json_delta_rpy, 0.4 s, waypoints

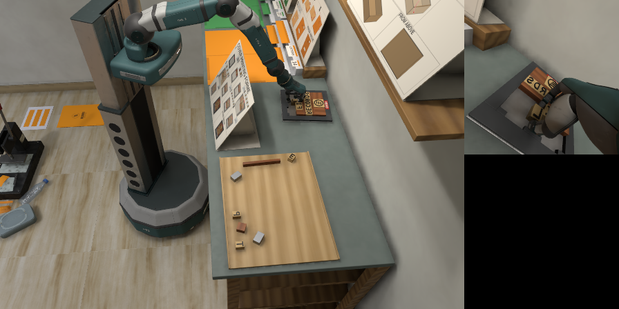R 662 249 31, -3 6 -100, 96 27 -1, 20, tips 15 22 124, 15 71 125, 7 44 63. Base. Camera 793 -1047 1172, -21 60 -77, 94 33 0

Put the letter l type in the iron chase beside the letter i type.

{"arm": {"position": {"x": -0.9, "y": 0.1, "z": 11.7}, "rotation": {"roll": -0.5, "pitch": -0.6, "yaw": 0.8}, "grip": 0.26, "thumb": {"thumb_x": -0.3, "thumb_y": -4.7, "thumb_z": 0.4}, "index": {"index_x": -0.1, "index_y": -0.3, "index_z": 0.1}, "middle": {"middle_x": 0.0, "middle_y": -0.5, "middle_z": 2.0}}, "base": {"forward": 0.1, "left": 0.0, "turn_left": 0.0}}
